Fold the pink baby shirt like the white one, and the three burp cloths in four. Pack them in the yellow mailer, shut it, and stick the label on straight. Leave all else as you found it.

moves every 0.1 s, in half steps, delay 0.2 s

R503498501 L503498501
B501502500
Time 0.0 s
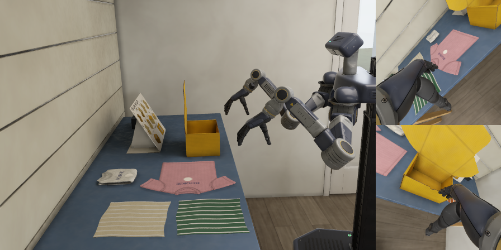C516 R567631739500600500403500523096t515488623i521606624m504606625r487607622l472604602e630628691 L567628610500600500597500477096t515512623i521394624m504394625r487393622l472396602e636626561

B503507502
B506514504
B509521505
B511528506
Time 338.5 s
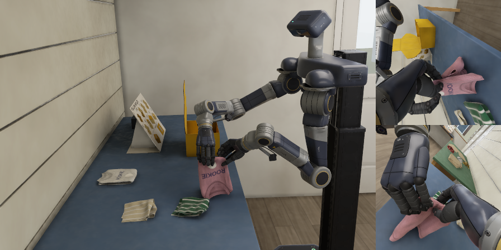C516 R520644597500599489499489401005t516539623i521560625m504560625r487556622l473558609e558613692 L534645598425566497497492400005t516459622i520442624m504437625r488442622l473441609e623657581

R503482501 L503480501499500498500
R501478502 L503478501
R501478502 L503478501
R503480501 L503478501
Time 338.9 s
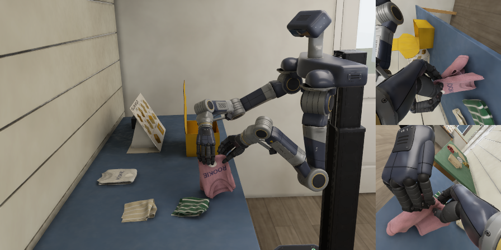C516 R520642597500599489499489401005t516539623i521560624m504560625r487556622l473558609e557612692 L534641597428569495497490401004t516459622i520442624m504437624r488442622l473441609e618656575

R503482501 L503480501
R503488501 L503488501
hold
hold
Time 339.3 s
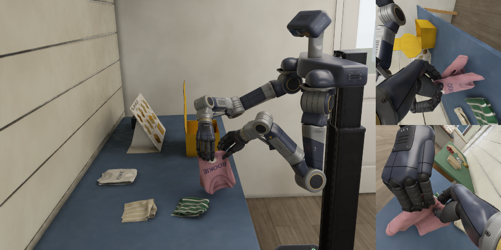C516 R520638597500599489499489401005t516539623i521560624m504560625r487556622l473558609e556611692 L534637597428569495497490401004t516459623i520442624m504437624r488442622l473441609e615655572

hold
hold
hold
hold
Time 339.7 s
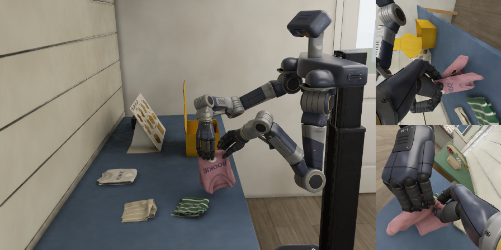C516 R520638597500599489499489401005t516539623i521560624m504560625r487556622l473558609e556611692 L534637597428569495497490401004t516459623i520442624m504437624r488442622l473441609e615655572

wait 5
R501498504492500501500 L503500503492500501500
R502500506484500501500e510522522 L502500506482500502500
R501502508479500501500 L503500508479500501500
R503504508479500501500 L503502508479500501500
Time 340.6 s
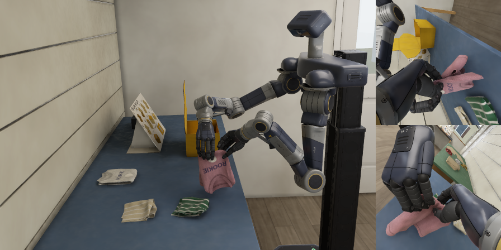C516 R520638597500599483499483401005t516539623i521560624m504560625r487556622l473558609e557613694 L534637597428568490498484401004t516459623i520442624m504437624r488442622l473441609e614655571

R503504508479500501500 L502502506479500501500
R503502508479500501500 L504502505479500501500
R502502506479500501500 L504502505479500501500
R502504506479500501500 L502502506479500501500
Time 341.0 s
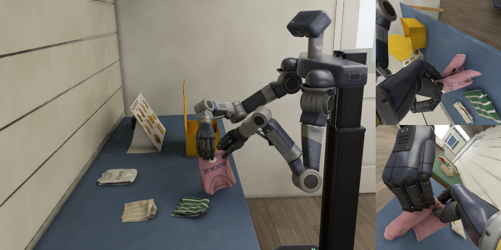C516 R520638598499595468499468405005t516539623i521560624m504560625r487556622l473558609e562621698 L534638598427566480498468405004t516459622i520442624m504437624r488442622l473441609e610654569

R502504506479500501500 L502502506479500501500
R502504506479500501500 L504502505479500501500
R502502506479500501500 L504502505479500501500
R502502506481500500500 L503502503481500500500
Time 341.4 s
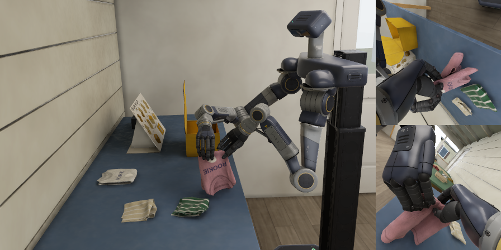C516 R520639598499589455500455411005t516539623i521560624m504560625r487556622l473558609e566626700 L534639598427562471498455411004t516459622i520442624m504438624r488442622l473441609e607653567

R501502504 L501502504489500499500
R503502501496500499500
R503498501
R503498501
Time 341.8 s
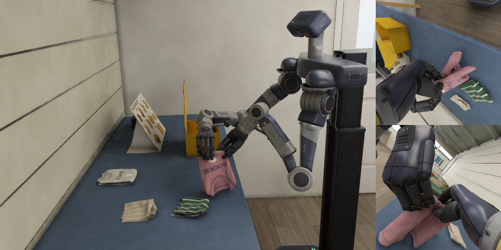C516 R520640599499584446500446416005t516540623i521560624m504560625r487556622l473558609e570632700 L534639599427558464498446416004t516459622i520442624m504438624r488442622l473441609e603652566

hold
hold
hold
hold
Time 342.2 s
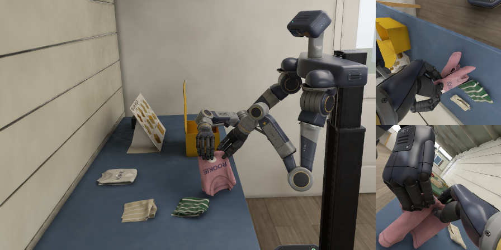C516 R520640599499584445500445416005t516540623i521560624m504560625r487556622l473558609e570632700 L534639599427558464498446416004t516459622i520442624m504438624r488442622l473441609e604652566

hold
hold
hold
hold
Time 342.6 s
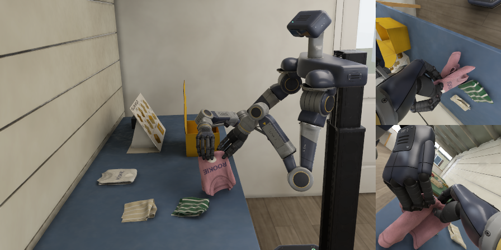C516 R520640599499584445500445416005t516540623i521560624m504560625r487556622l473558609e570632700 L534639599427558464498446416004t516459622i520442624m504438624r488442622l473441609e604652566

hold
hold
hold
hold
hold
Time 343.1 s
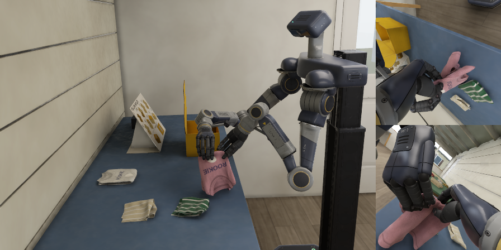C516 R520640599499584445500445416005t516540623i521560624m504560625r487556622l473558609e570632700 L534639599427558464498446416004t516459622i520442624m504438624r488442622l473441609e604652566

R503500490 L503500490
R502500480 L504500480
R502502476 L502502476
R502506476e492492488 L500506477
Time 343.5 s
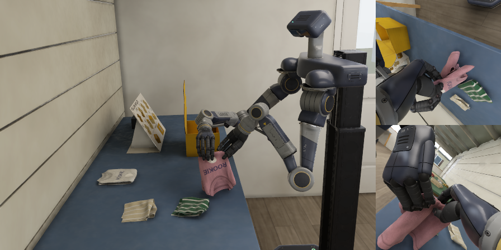C516 R520640597499584445500445416005t516540623i521560624m504560625r487556622l473558609e570632699 L534639596427558464498446416004t516459622i520442624m504438624r488442622l473441609e605652566

R500512483 L502512482
R501518489 L502518489
R503522497 L503522497
R503520503 L503520503
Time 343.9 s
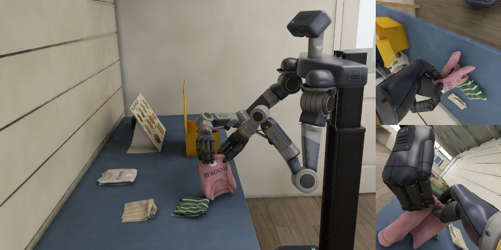C516 R520643592499584446500446416005t516540623i521560624m504560625r487556622l473558609e569631697 L534642592427558464498446416004t516459622i520442624m504438624r488442622l473441609e610654568

R501512516 L502512518
R502504529 L501504527
R503500533 L503500533
R503498533 L504498535
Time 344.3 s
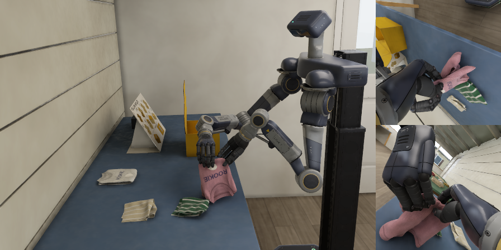C516 R520646595499584445499445416005t516540623i521560624m504560625r487556622l473558609e571633698 L534645595427558464498446416004t516459622i520442624m504438624r488442622l473441609e613655571

R503498533 L503498533
R503500533 L503500533
R503504533 L503504533
R503506533 L505506532
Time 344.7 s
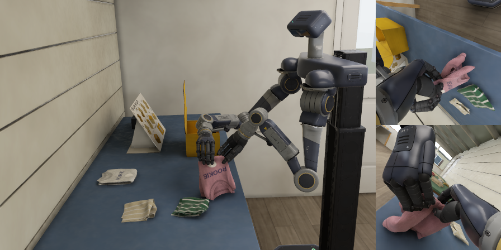C516 R520646602499584445500445416005t516540623i521560624m504560625r487556622l473558609e573635701 L534645601427558464498446416004t516459622i520442624m504438624r488442622l473441609e611655571

R503506533e509502520 L505506532
R502508531 L503508533
R502512531503500501500 L502512531
R504520530504500501500 L504518530504500501500
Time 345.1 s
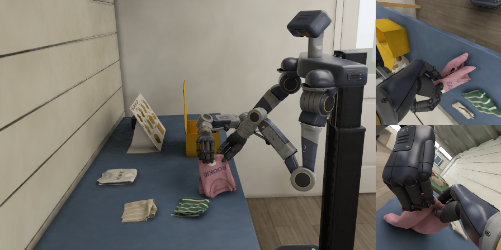C516 R520648609499584445499445416005t516540623i521560624m504560625r487556622l473558609e576636706 L535647609427558464498446416004t516459622i520442624m504438624r488442622l473441609e608654572

R504522530504500501500 L504522530
R504522530504500499500 L502522531504500501500
R503524528504500499500 L504524530504500501500
R501526527504500501500 L503524527504500501500
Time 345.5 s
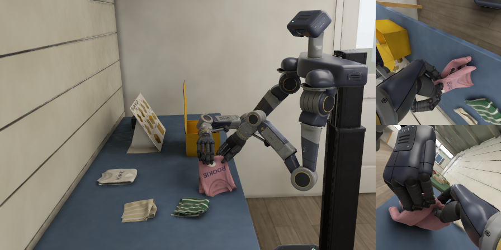C516 R521652616499585448499448415005t516540623i521560624m504560625r487556622l473558609e579638709 L535652616427559465498448415004t516459622i520442624m504438624r488442622l473441609e611655574

R503524527504500501500 L503524527504502501500
R503524527504500501500 L503524527
R502524525504500499500 L503524527504500501500
R502524525504500499500 L503524527
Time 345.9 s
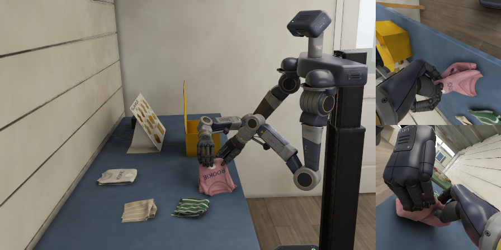C516 R521658622499587450499450413005t516540623i521560624m504560625r487556622l473558609e582640711 L535658622427560467498450413004t516459622i520442624m504438624r488442622l473441609e615656577

R503524527504500501500 L503524527504500499500
R503524527504500501500 L503524527
R502522525 L504524524504500501500
R502522525504500499500 L504522524
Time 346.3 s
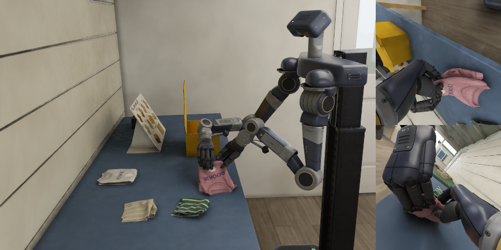C516 R521663627499588453499453412005t516539623i521560624m504560625r487556622l473558609e584641712 L535662627428561469498452412004t516459622i520442624m504438624r488442622l473441609e616656578

R502522525504500501500 L503522522503502501500
R501524523e504500511 L502522525504502501500
R503524522504500499500 L502524525
R501520523504500499500 L501522523
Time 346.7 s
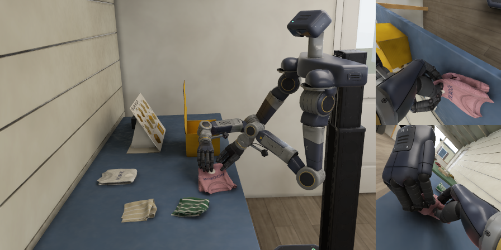C516 R521669633499589455499455411005t516539623i521560624m504560625r487556622l473558609e587642714 L535669633427562471498455411004t516459622i520442624m504438624r488442622l473441609e619657579

R503516520 L502516518502500499500
R503510516 L503508516
R503506514 L503506514
R500506513 L503506514
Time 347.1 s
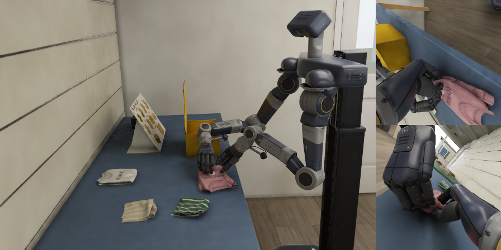C516 R521673638499590456499456410005t516539623i521560624m504560625r487556622l473558609e588643715 L535672637428563471498456410004t516459622i520442624m504438624r488442622l473441609e618657579

R501504508 L503504508
hold
hold
hold
